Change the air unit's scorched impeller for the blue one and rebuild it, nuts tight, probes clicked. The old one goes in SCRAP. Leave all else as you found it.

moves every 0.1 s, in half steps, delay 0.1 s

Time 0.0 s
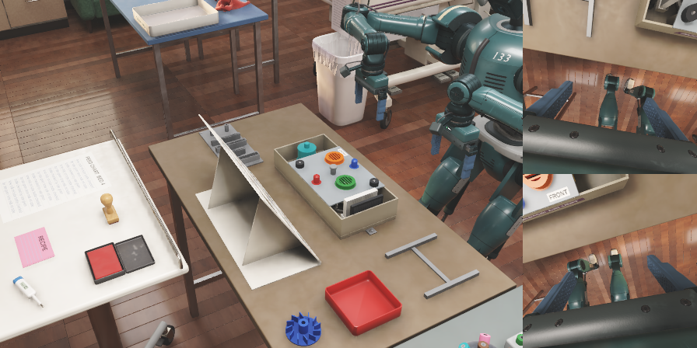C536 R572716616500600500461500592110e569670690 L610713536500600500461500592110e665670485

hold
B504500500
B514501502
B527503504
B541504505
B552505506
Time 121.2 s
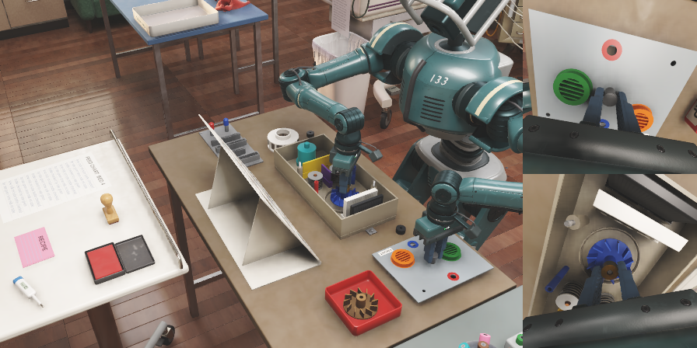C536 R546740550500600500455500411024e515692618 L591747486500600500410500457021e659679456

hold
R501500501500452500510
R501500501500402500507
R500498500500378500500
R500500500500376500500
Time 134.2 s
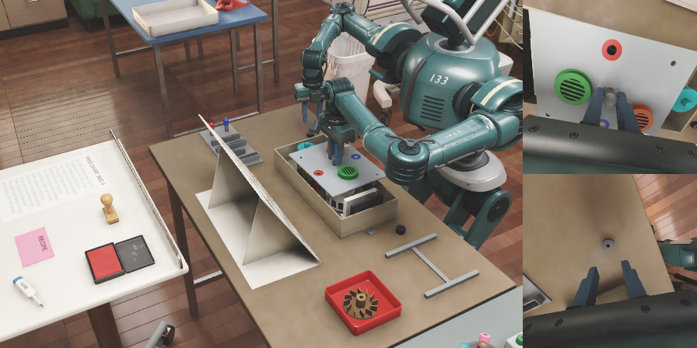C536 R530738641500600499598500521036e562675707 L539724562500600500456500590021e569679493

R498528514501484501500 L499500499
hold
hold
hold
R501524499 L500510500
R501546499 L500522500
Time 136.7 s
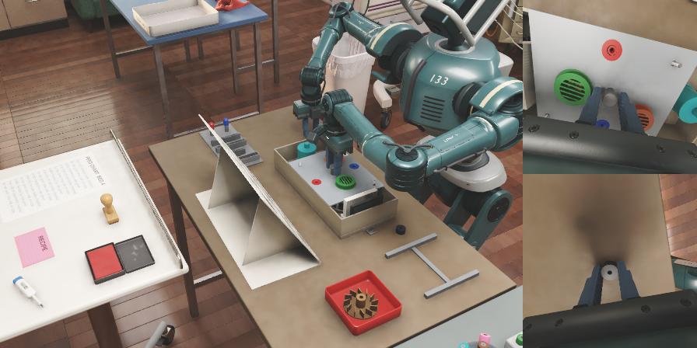C536 R530754644500600500595500531023e562675707 L539733562499600500457500590032e569683494

L500488500
L500466500
L511452488500490500500
L531450466500472500500
L554464441500450500503
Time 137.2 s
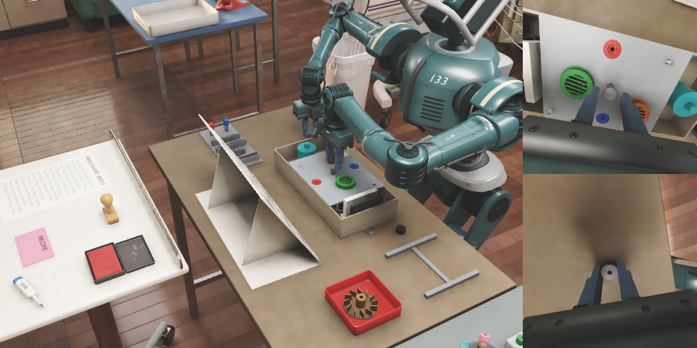C536 R530754644500600500595500531023e562675707 L539727561499600500455500589034e570680493

L574488421500430500500
L586506411500416500500
L590514406499412499500
L589520408500412497500
L586528411501412499500
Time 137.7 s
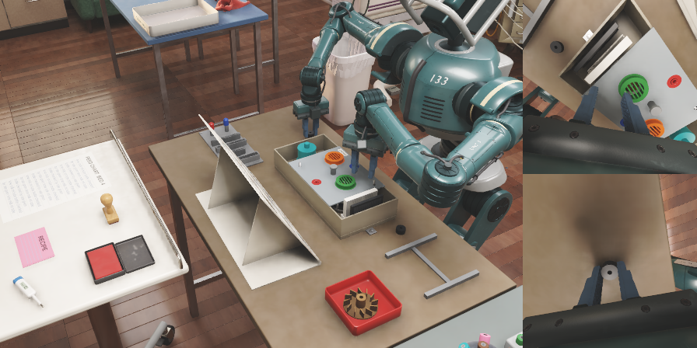C536 R530754644500600500595500531023e562675707 L558724541499600500411499545037e586680472

L581544417500412500500
L573562426499412499500
L557570443500422497500
L531566469500438497500
L511546488500462500500
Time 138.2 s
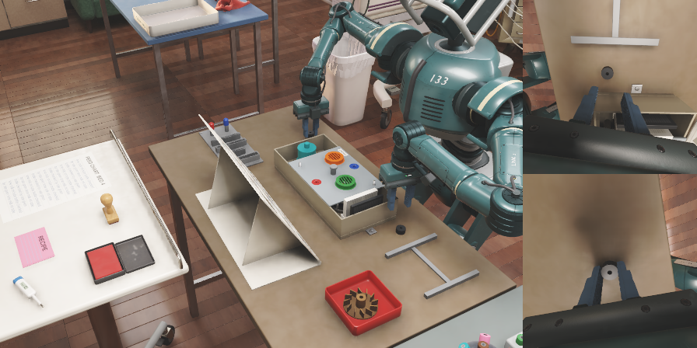C536 R530754644500600500595500531023e562675707 L578736521499600500405499469037e617686456

L503520497500484500500
hold
L500500500
hold
L500512500
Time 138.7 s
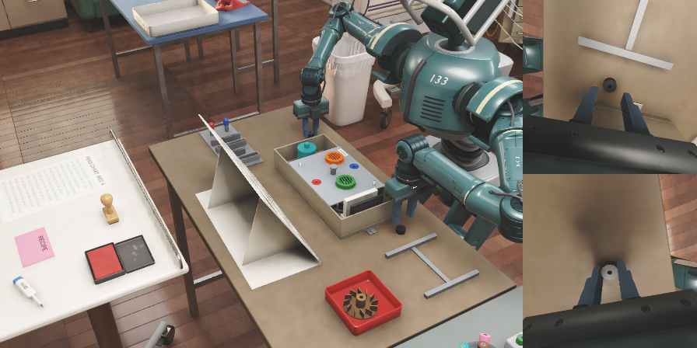C536 R530754644500600500595500531023e562675707 L579742519500600500412500453037e620689456

L501534501
L501550501e502518504
L501552501e500518506
L500538500
L500518500
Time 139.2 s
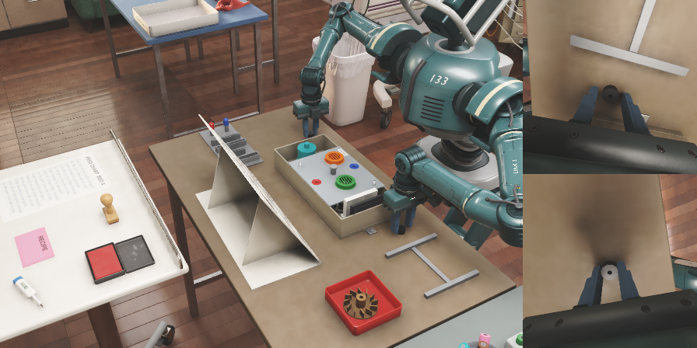C536 R530754644500600500595500531023e562675707 L580753519500600500412500453037e621692456

hold
hold
L500500500500500500463
hold
hold
hold
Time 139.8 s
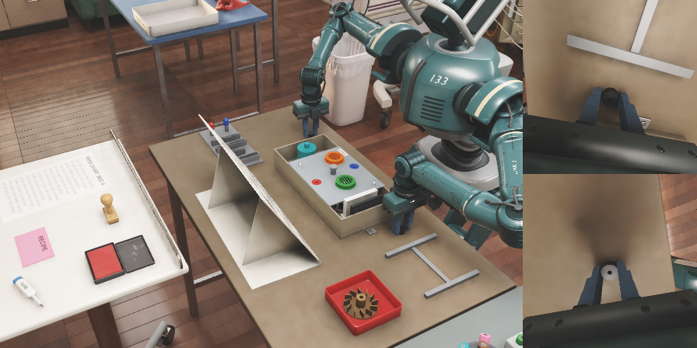C536 R530754644500600500595500531023e562675707 L579754519500600500412500453024e621693457

hold
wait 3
R497470494500474500500 L499476501500476500500
R489440482500446500500 L496452504500448500500
R475424453500416500500 L492430512500420500500
R461428421501394499500 L490422520499400499500
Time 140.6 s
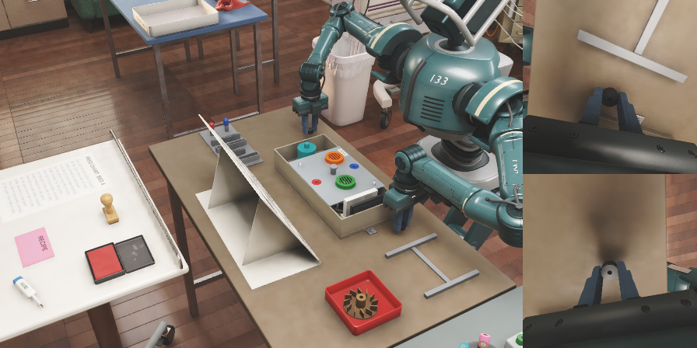C536 R529748642499600500588501548023e562675707 L579749520500600500421500438023e620692456

R450444398501382499500 L483426531499390499500e441474511
R448460385500378500500e375510414 L478434542500386500500
R459468379500378500500e385502401 L473444551500384500500
R471470374500380500500e397498393 L469454558500384500500
R485472373500380500500e412496385 L468462562500386500500e417462541
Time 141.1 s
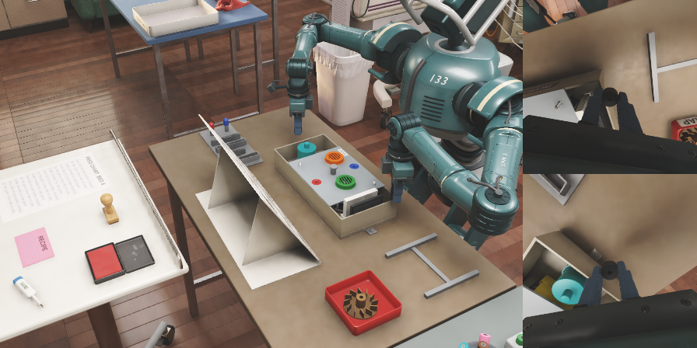C536 R517733616500600500502500600023e534678689 L574730529500600500508500400023e604686461

R492470372499380501500e428492383 L466466564500386500500e423458543
R502470370499378501500e440492376 L468474560500384500500e432470549
R508474375500382500500e451492375 L474484552500386500500e447480541
R508480399500402500500e470490400 L482498535500406500500e467488527
R508484429497430500500 L490510520500432500500e482502516
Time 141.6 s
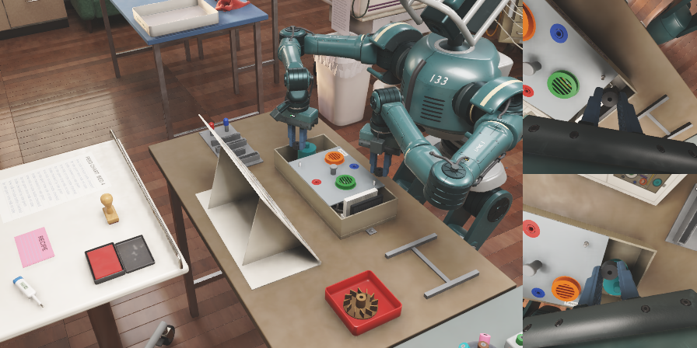C536 R515726583500600501412500548023e515676657 L566722545501600500590499456023e585679473

R505492464497464500500 L496510510501464501500
R502498489500486500500 L499504504
R500500500 L499500501500498500500
hold
hold
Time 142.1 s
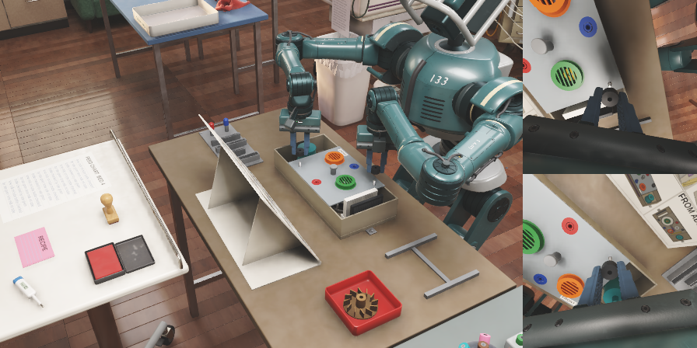C536 R516724573500600500401500516023e513675647 L565724548500600500599500486023e583679475

R499522501 L501520499
R500542503 L501540499
R500542503 L500542500
R499530501 L500532500
R500524500 L500524500
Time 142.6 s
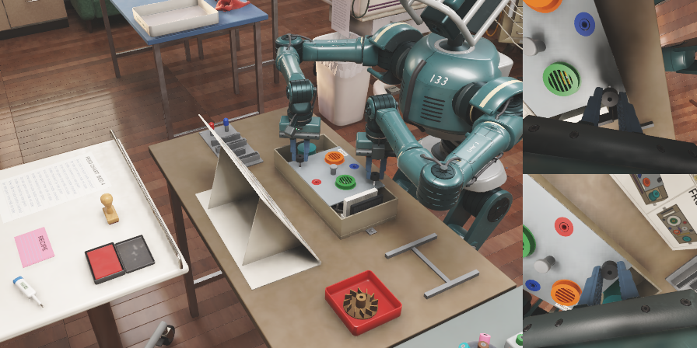C536 R516730573500600500401500516023e513678648 L565730548501600500599499486023e583682475

R500522500 L500522500
R500514500 L500514500
hold
hold
R499504499499550501500
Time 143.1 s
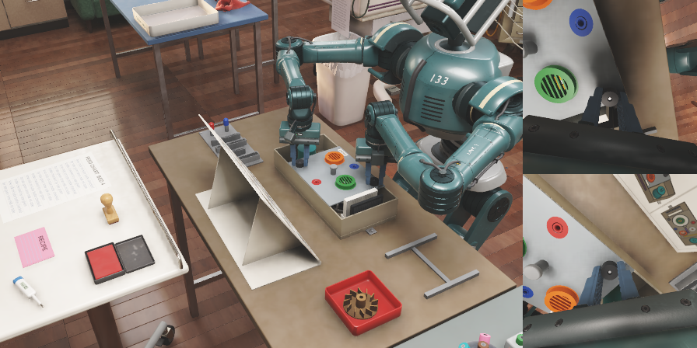C536 R516734574500600500401500516023e513680648 L565734548500600500599500486023e584685475

R499504499499600501500
R499504499499622501500
R499504499500624500500 L500504500500500500500
R499504499500624500500e500502500
R499504499499624501500
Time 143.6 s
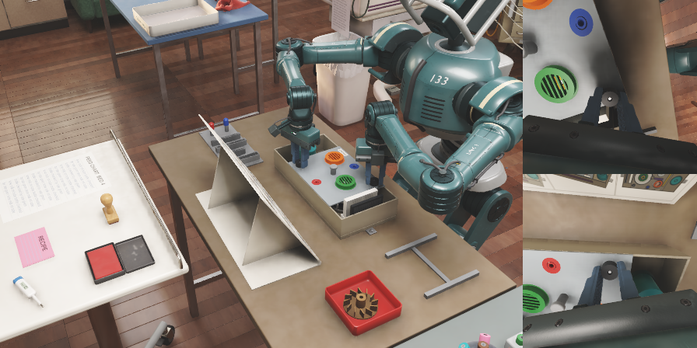C536 R516734574500600500442500582023e513681648 L565734548500600500599500486023e584685475

R499504499499624501500
R499504499500626500500 L500504500500508500500
R499504499500624500500 L500504500500550500500
R499504499499624501500e500500500 L500504500500596500500
R499504499499624501500 L500504500500618500500
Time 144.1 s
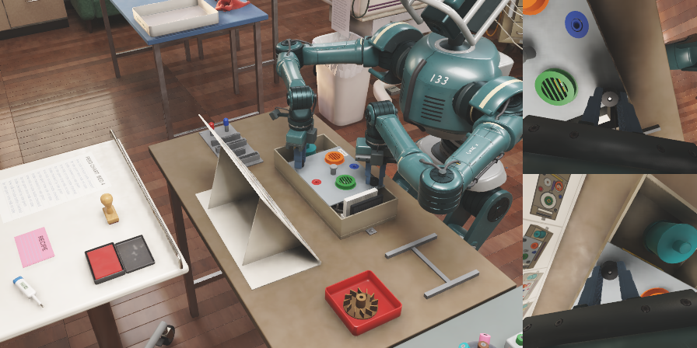C536 R516734574500600500548500588023e513682648 L565734548500600500596500473023e584685475

R500504500499624501500 L500504500500624500500
R500504500499624501500 L500504500500624500500
R500504500499626501500 L500504500500626500500
R500504500500624500500 L500504500501624499500
R500504500500624500500e500502500 L500504500501626499500
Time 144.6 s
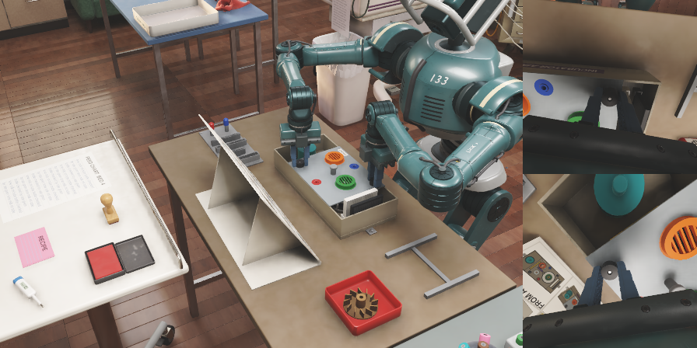C536 R516734573500600500600500495023e513683648 L565734548500600499520500402023e583683475

R500504500500624500500 L499504501501624499500
R500504500500624500500 L499504501501624499500
R500502500500624500500 L499502501501624499500e500490497
R500502500500624500500 L499502501501624499500
R500502500500624500500 L499502501501624499500
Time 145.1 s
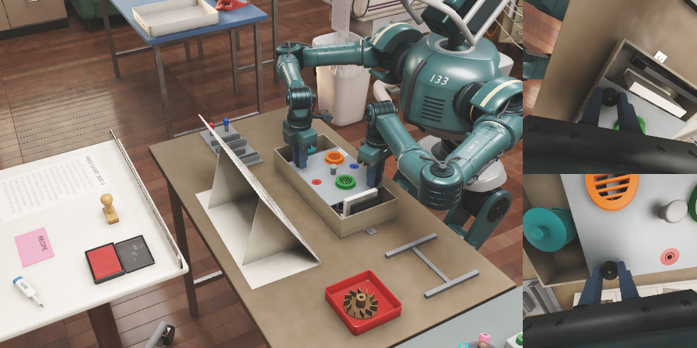C536 R516734574500600500538500408023e513684648 L565734548500600499420499440023e583681475

R501502499500624500500 L499502501501624499500
R501502499499624501500e500500500 L500502503501624499500
R501502499500606500510 L500502503501624499500
R501502499500524500507 L500502503501626499500e499488501
R500502500500434500500 L501502501501624499500
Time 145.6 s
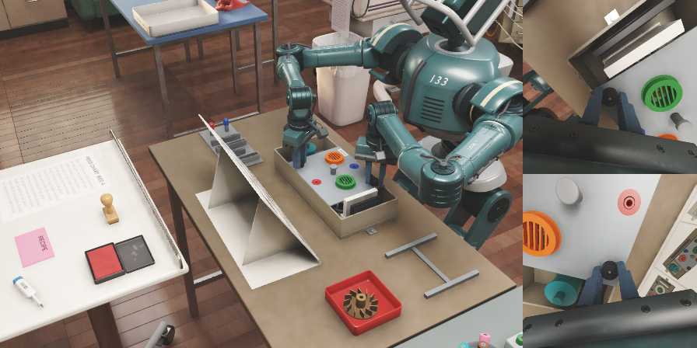C536 R516734574500600500436500423025e513685648 L565734548499600500411499546023e583680475

R500502500500388500500 L501502501501624499500
R500500500500380500500 L501502501499624499500
R500500500500378500500 L501502501499624499500
R500500500500378500500 L501502501499624499500
R500500500500378500500 L501502501500624500500
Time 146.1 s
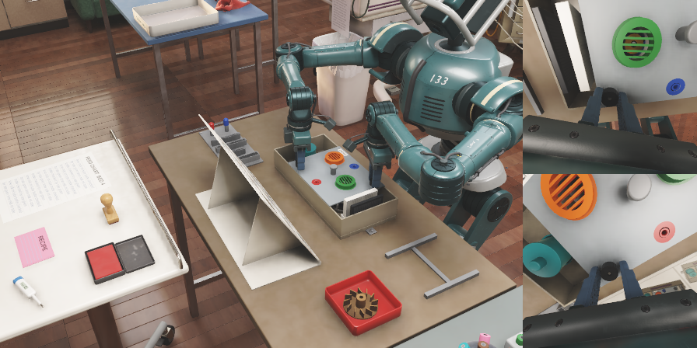C536 R516735573500600500517500402030e513684648 L565734548499600500503500600023e583678475

R500500500500376500500 L501502501500608500510
R500500500500376500500 L500502500499524499507
R500500500500378500500 L500502500499434499500
R500498500500378500500 L500500500500388500500e500498500
R500500500500378500500e499486501 L500500500500378500500
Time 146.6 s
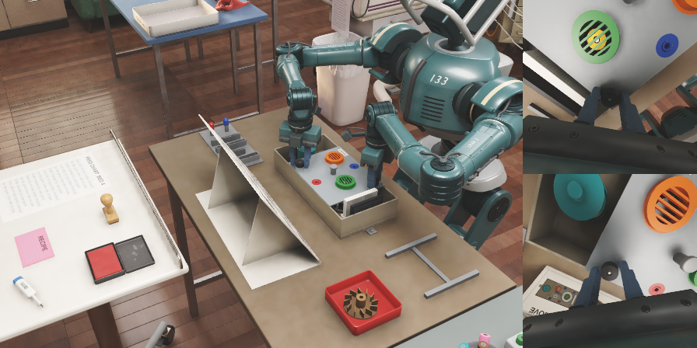C536 R516735573500600500596500472030e513684648 L565735548500600500544500590030e583679475

R500500500500378500500 L500500500500376500500
R499500501500378500500 L500500500500376500500
R499500501501378499500 L500500500500378500500
R500500500501378499500 L500500500500378500500
R500500500500378500500 L500500500499378501500
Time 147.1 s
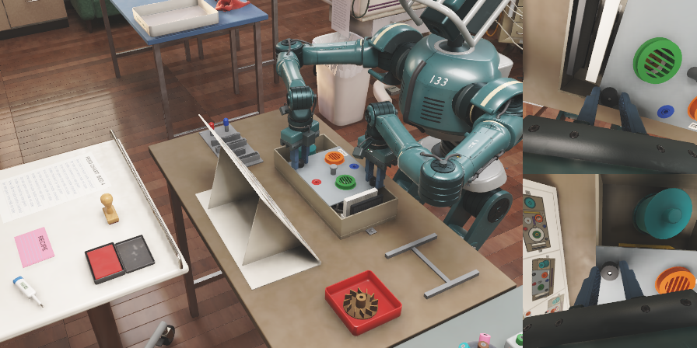C536 R516735574500600500567500574030e513682648 L565735548500600500439500579030e583679475

R500500500500376500500 L500500500499376501500
R500500500500378500500 L500500500500378500500
R500500500500378500500 L500500500500378500500e500500500
R500500500500378500500 L500500500500376500500
R500502500501378501500 L500500500500378500500
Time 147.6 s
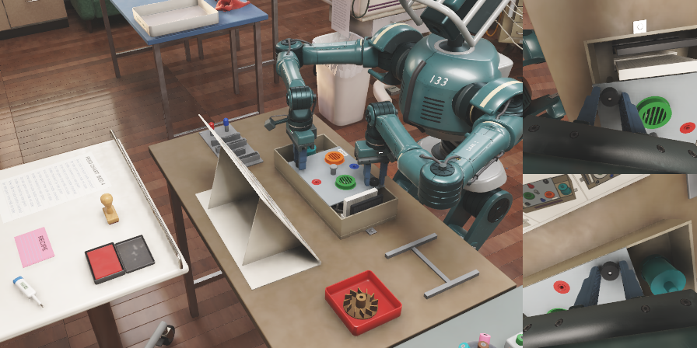C536 R516735573500600500462500593030e513681648 L565734548500600500402500479030e583681475

R500502500501378501500 L501500499500376500500
R500500500500396500470 L500500500500378500500
R500500500500476500500e500494497 L500500500500376500500
R500500500500566500500 L500500500500378500500
R500500500500614500500 L500500500500378500500
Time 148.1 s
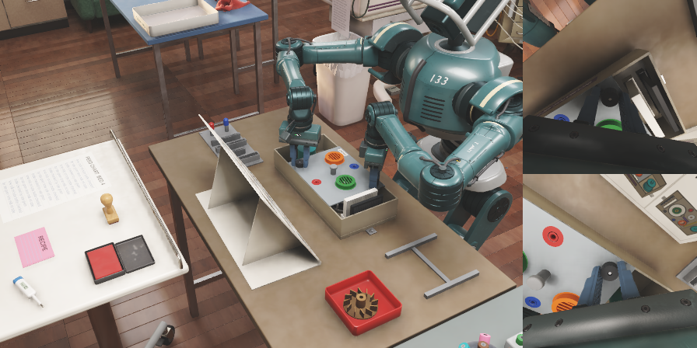C536 R516735573500600500406500535024e513680648 L565734548500600500477500403030e584683475

R500500500500624500500 L500502500500378500500e500500500
R500500500500624500500 L500500500499378499500
R500500500500622500500e500500500 L500500500499376499500
R500500500499622501500 L500500500500376500500
R500500500499616501500 L500500500499384501500
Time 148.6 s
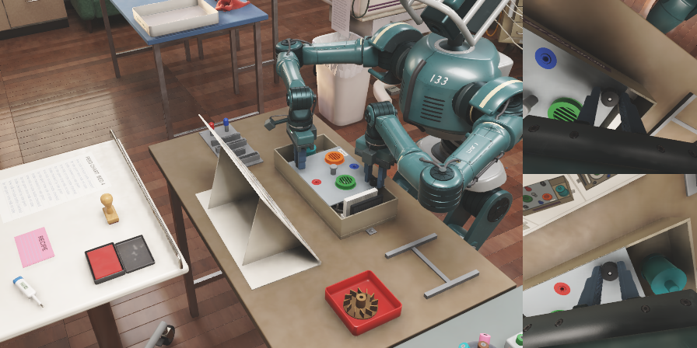C536 R516735574500600500486500599024e513681648 L565734548501600500577500436030e584683475

R500500500500574500500 L500500500500428500500
R500500500500528500500 L500500503500472500500
L500500500
hold
R500500500500508500500 L500500500500510500470
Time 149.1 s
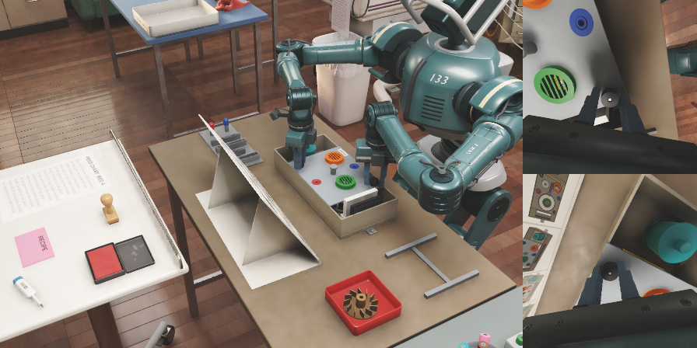C536 R516735574500600500540500591024e513682648 L565734548500600500599500487030e584685475

R500500500499550501500 L500500500500550500500
R500500500499594501500 L500500500500596500500
R500500500499618501500e500502500 L500500500500618500500
R500500500499624501500 L500500500500622500500
R500500500499624501500 L500500500500624500500
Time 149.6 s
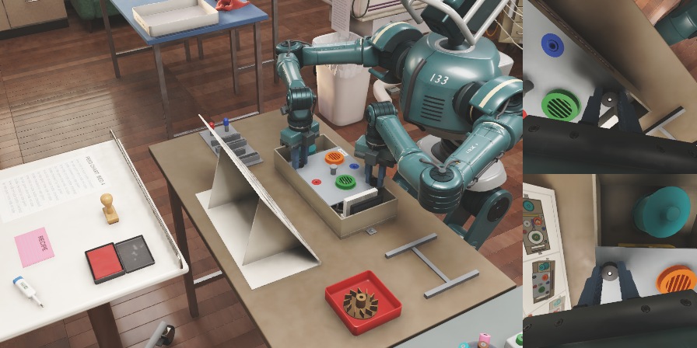C536 R516735574500600501583500555024e513682648 L565734548500600500576500435023e584684475

R500500500499622501500 L500500500500624500500
R499500499499622501500e500500500 L500500500500624500500
R499500499499622501500 L500500500500622500500
R499498499499622501500 L499500501500622500500
R499498499499624501500 L499500501500622500500
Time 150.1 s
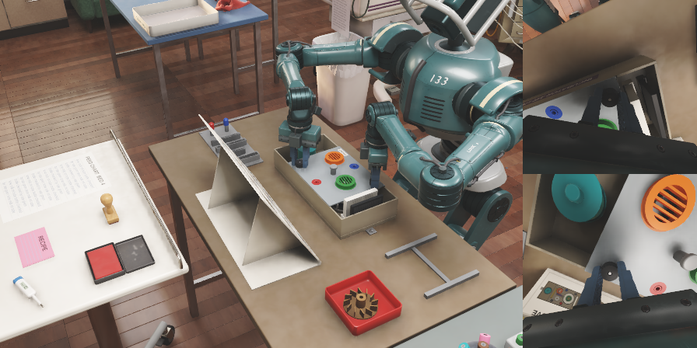C536 R516735574501600500586500449024e513683648 L565735548500600500474500403023e584683475

R499498499500624503500 L499500501500624500500e497490503
R499498499501624501500 L499500501500624500500
R499498499500622500500 L499500501501622499500
R499498499500622500500 L499500501501622499500
R499498499500622500500e500500497 L500500503500624500500
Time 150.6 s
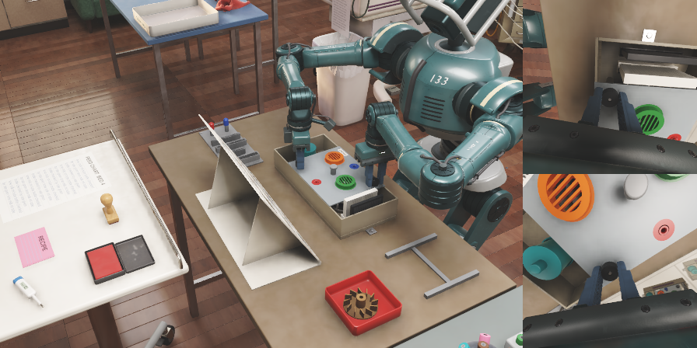C536 R516735574501600500491500400024e514685648 L565735547500600500402500481023e584681475

R500498500500606500510 L500498503500624500500
R500498500500524500506 L500498503501622499500
R500500500501434501500 L501498501501624499500e500486500
R500500500501386501500 L501498501500624500500
R500500500500378500500 L501498501500624500500
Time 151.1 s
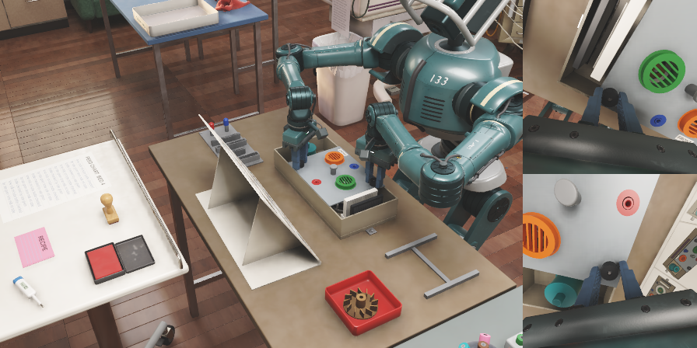C536 R516735573500600500451500413030e513685648 L565735548499600500440500580023e583679475

R500500500500376500500 L501498501500624500500
R501500501500378500500 L501498501500622500500
R501500501500376500500 L501498501500622500500
R500500500500376500500 L501498501500606500510
R500500500500376500500e499486499 L501498501500524500506
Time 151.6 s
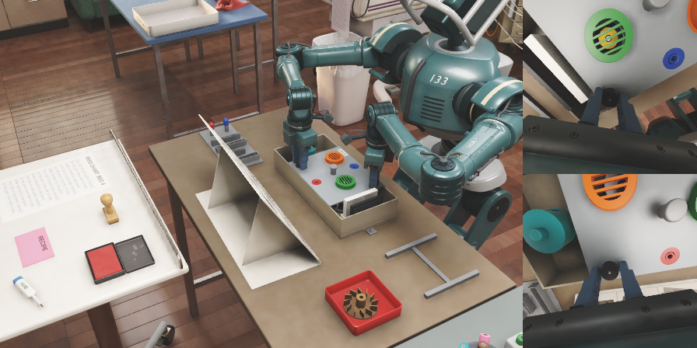C536 R516735573500600500557500417030e513684648 L565735548500600500546500589023e583678475

R500500500500378500500 L500498500499434499500
R500500500501378501500 L499500499499388499500
R500500500500378500500 L500500500500378500500
R500500500500376500500 L500500500500376500500e501500499
R500500500500376500500 L500500500500376500500
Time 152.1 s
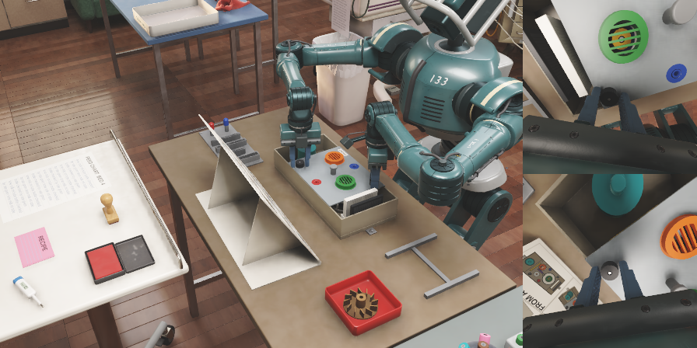C536 R516735573500600500599500515030e513682648 L565734548500600500502500600029e583679475

R500500500500376500500 L499500499499376501500
R500500500500376500500 L501500499499376501500
R500498500501378501500 L500500500500378500500
R500500500501378501500 L500500500500376500500
R500500500501378499500 L500500500500378500500e500502500
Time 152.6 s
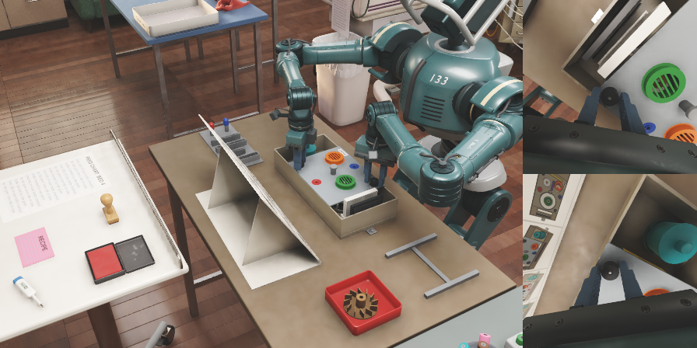C536 R516735573500600500529500596030e513681648 L565734548500600500411500545029e583680475

R499500501501378499500 L500500500500378500500
R500500500500378500500 L500500500500378500500
R500502500500394500470 L500500500500376500500
R500500500500476500500 L500500500500376500500
R500500500500566500500 L500500500500378500500e500498500
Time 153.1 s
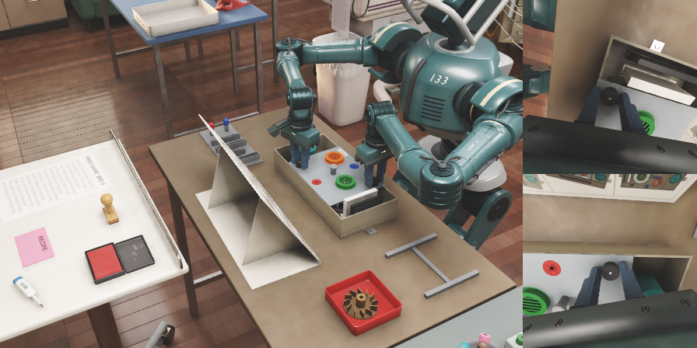C536 R516735573500600500429500571026e513681648 L565734548500600500421500439029e583682475

R500500500500612500500e500498497 L500500500499378501500
R500500500500622500500 L500500500499376501500
R500500500500624500500 L500500500500378500500
R500500500500624500500 L500502500500378500500
R501500499500624500500 L500500500500378500500
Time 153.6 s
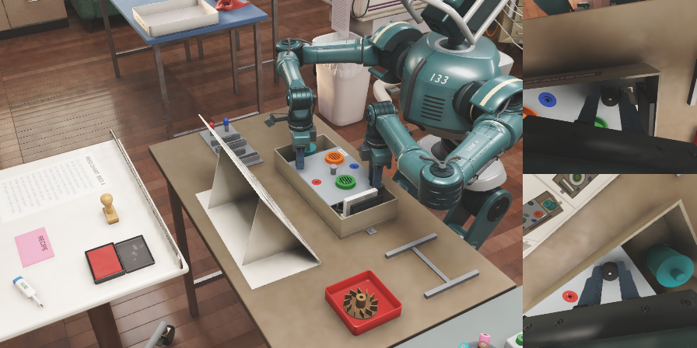C536 R516735574500600500509500600024e513681648 L565734548500600500521500402029e584682475

R501500499499622501500e500502500 L500500500500394500470
R501500499499624501500 L501500499500476500500
R501500499500622500500 L500500500500566500500
R501498499499624501500 L500500500500614500500
R500498497499624501500e500502500 L500500500500622500500
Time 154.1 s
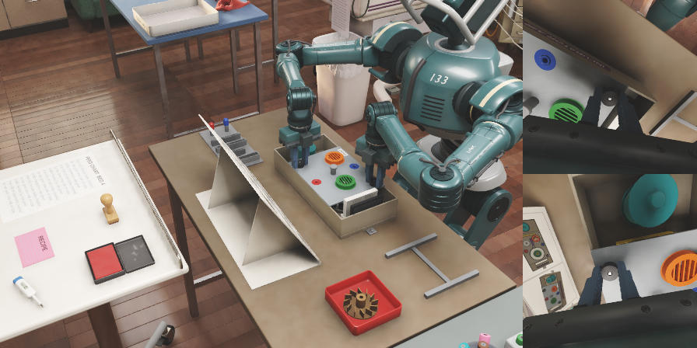C536 R516735574500600501594500535024e513683648 L565734548500600500559500420024e584683475

R500498497499622501500 L500500500500624500500
R500498497499622501500 L500500500501624499500
R499498499499624501500 L500500500501624499500
R499498499499624501500e500500500 L500500500500622500500
R499498499499624501500 L500500500500622500500
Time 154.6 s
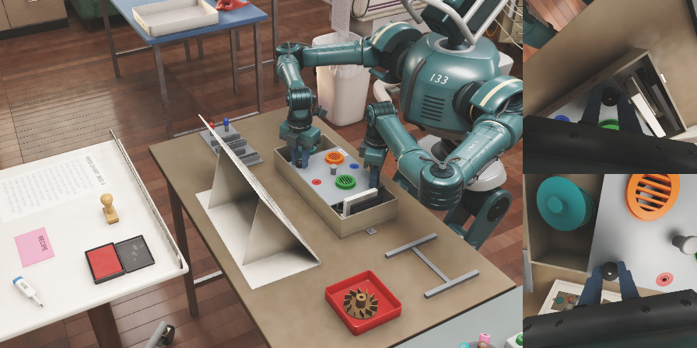C536 R516735574501600501572500431024e513684648 L565734548500600500453500412024e584682475

R499498499499616501500 L500500500500616500500
R499498499499574501500 L500500500500574500500
L500500500500528500500
hold
hold
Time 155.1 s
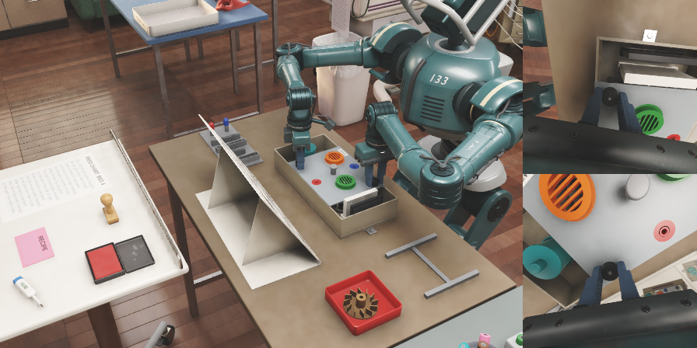C536 R516735574501600500503500400024e513685648 L565735548500600500405500469024e583681475

R499498499500550500500 L500500500500550500500
R499498499500600500500 L500500500500600500500
R499498499499620501500 L500500500501620499500
R499498499500606500510e500498500 L500500500501622499500e500488497
R499498499500524500506 L500500500500624500500
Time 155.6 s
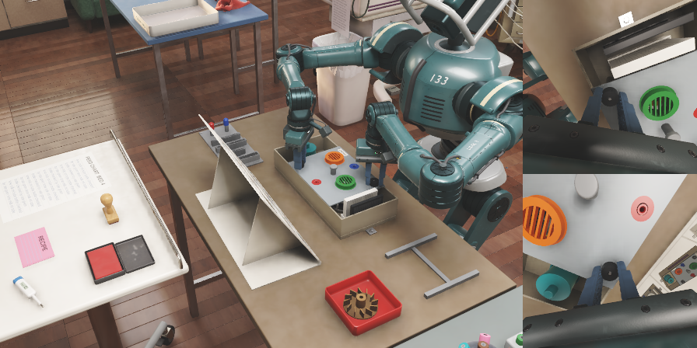C536 R516735573501600500449500414024e514686648 L565735548500600500403500525024e584681475

R500498500501434501500 L500500500500622500500
R501502501501388501500 L500500500500622500500
R501502501500378500500 L500500500500624500500
R500500500500376500500 L500500500500624500500
R500500500500376500500 L500498500500622500500
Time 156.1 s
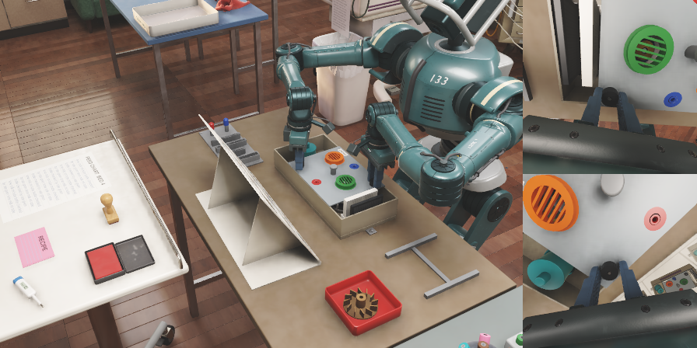C536 R516735573500600500493500400030e513685648 L565735548500600500481500598024e584679475

R500500500500376500500 L500498500500622500500
R500500500500378500500 L500498500500606500510
R500500500500378500500e499486501 L500498500500524500506
R500500500500376500500 L500498500500434500500e500496500
R499500501500378500500 L500500500500386500500
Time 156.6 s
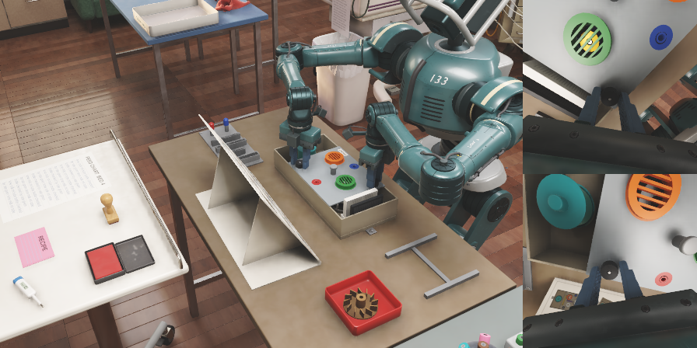C536 R516735573500600500587500451030e513683648 L565734548500600500560500580030e584678475

R500500500500378500500 L500502500500378500500
R500500500500378500500 L500502500500378500500
R500500500501376501500 L500500500500376500500
R500500500501376501500 L500500500500376500500e500502500
R500500500500378500500 L500500500500378500500
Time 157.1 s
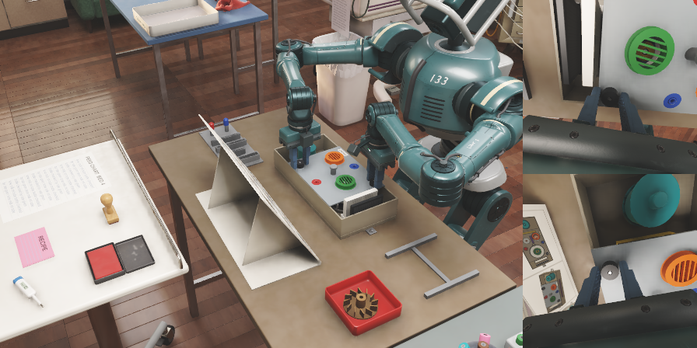C536 R516735573500600500582500557030e513682648 L565734548500600500458500591030e584679475

R500500500501376499500 L500500500500378500500
R500500500501376499500 L501500501500376500500
R500500500500376500500 L500500500500376500500e500502500
R500500500500378500500 L500500500500376500500
R500500500500376500500 L500500500500376500500
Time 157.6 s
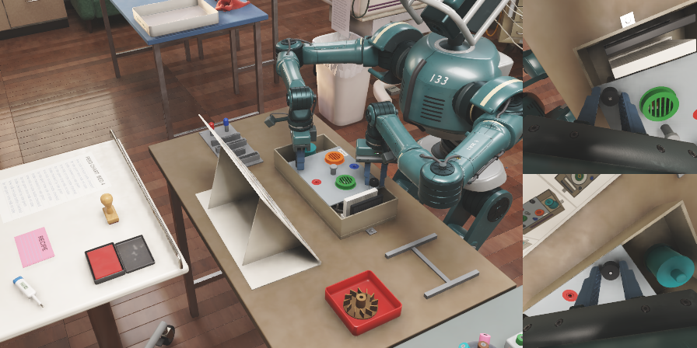C536 R516735573500600500485500599030e513681648 L565735548500600500400500502030e583680475

R500500500500392500470 L500500500500378500500
R500500500500478500500 L500500500500378500500
R500500500500566500500 L500500500500376500500e500498500
R500500500500614500500e500500497 L500500500500376500500
R500500500500624500500 L500500500500376500500
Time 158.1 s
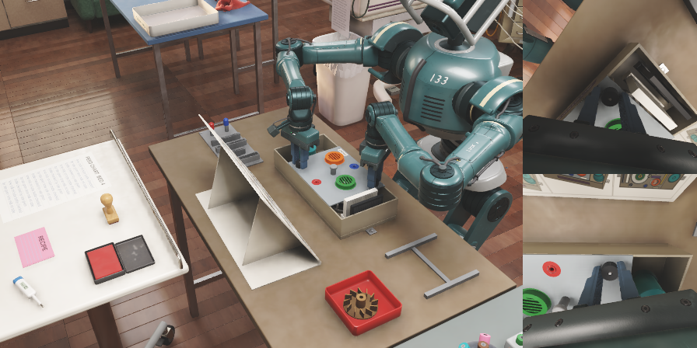C536 R516735573500600500445500583023e513681648 L565735548500600500455500411030e584682475

R500500500500624500500 L500500500499376499500
R500500500500622500500 L500500500499378499500
R501500499500622500500 L500500500500378500500
R501500499500624500500e499498501 L500500500499394501470
R501500499500622500500 L500500500500476500500
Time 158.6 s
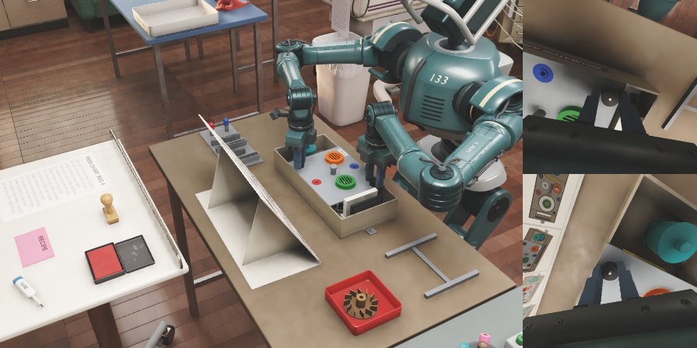C536 R516735574500600500551500586023e513682648 L565734548500600500561500421030e584683475

R501500499500622500500 L500498500500568500500
R501500499500622500500 L499498499500614500500
R500500497500622500500 L499498499500622500500e499486501
R500500497500624500500 L500498500500622500500
R500498497499624501500 L499498501500622500500
